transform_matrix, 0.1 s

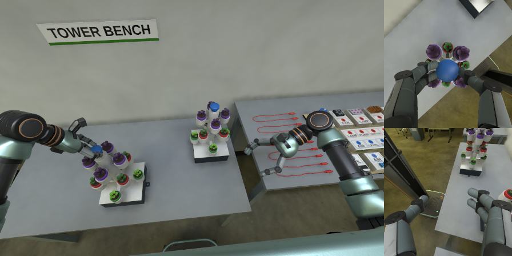R 382 -263 1080, -22 79 -57, 96 27 0, 75, tips 0 -47 146, 12 46 146, -12 46 147. L 470 323 1100, 24 -24 -94, -71 -71 0, 36, tips 0 27 145, 12 -26 146, -12 -27 146. Base. Head -5 52. Camera 128 -7 1634, 61 -5 -79, -9 -100 0
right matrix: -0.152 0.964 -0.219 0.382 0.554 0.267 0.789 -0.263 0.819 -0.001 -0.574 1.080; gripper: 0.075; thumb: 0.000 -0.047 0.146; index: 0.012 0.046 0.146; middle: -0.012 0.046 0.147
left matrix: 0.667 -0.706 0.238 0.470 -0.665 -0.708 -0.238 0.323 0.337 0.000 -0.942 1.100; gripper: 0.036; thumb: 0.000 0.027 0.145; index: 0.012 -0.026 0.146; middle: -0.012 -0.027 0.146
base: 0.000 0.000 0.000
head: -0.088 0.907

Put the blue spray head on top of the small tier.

right matrix: -0.152 0.964 -0.219 0.382 0.554 0.267 0.789 -0.262 0.819 -0.001 -0.574 1.080; gripper: 0.076
left matrix: 0.666 -0.706 0.239 0.470 -0.665 -0.708 -0.238 0.322 0.337 0.000 -0.942 1.094; gripper: 0.022; thumb: 0.000 0.017 0.142; index: 0.012 -0.019 0.145; middle: -0.012 -0.019 0.144
